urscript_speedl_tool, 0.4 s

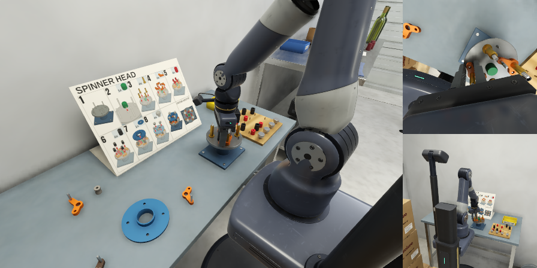R 80 416 528, -1 100 0, -10 -1 99, 21. Base. Camera 1314, 2 60 80, 100 -3 0

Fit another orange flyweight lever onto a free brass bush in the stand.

speedl(in_tool([0.007, -0.008, -0.044, 0.02, -0.02, -0.04]), a=5)
rq_move(206)
set_base([0.000, 0.000, 0.000])
